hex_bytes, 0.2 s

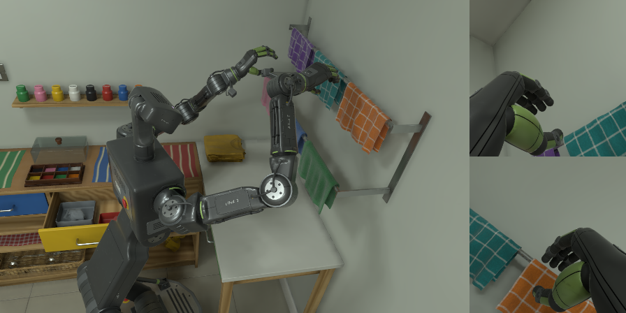R 335 469 1043, 61 64 47, 51 -77 39, 36, tips 15 21 124, 21 72 125, 4 72 125, -12 74 122, -28 75 109. L 189 493 1245, 95 9 28, -9 100 -3, 36, tips 15 -21 124, 21 -73 125, 4 -72 125, -12 -73 122, -28 -75 109. Base. Camera 1383, 6 60 79, 100 -10 0

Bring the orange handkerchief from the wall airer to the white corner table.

7FB8008038008008009FE8008008008008008008008008008008008008008008008038018048008008009E180080080080080080080080080080080080080080080089A7F86CB
